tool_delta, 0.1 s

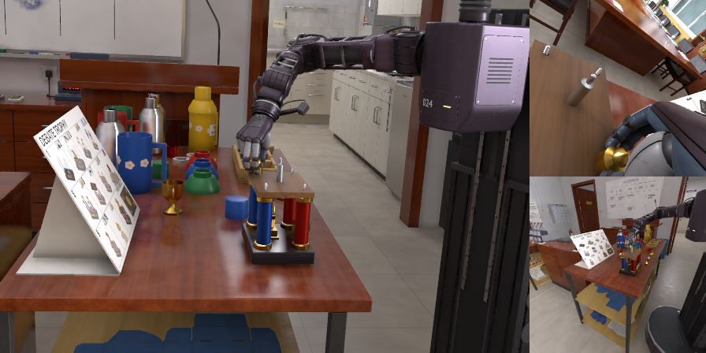R -1 317 1395, 0 100 1, -46 1 -89, 18, tips 11 24 104, 21 54 105, 5 54 104, -8 34 50, -18 33 45. Base. Camera 1245, 1 23 97, 100 -5 0

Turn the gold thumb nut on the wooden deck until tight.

R500501499500500549485t504519493i498491497m500492497r500500499l500500499 B500500500
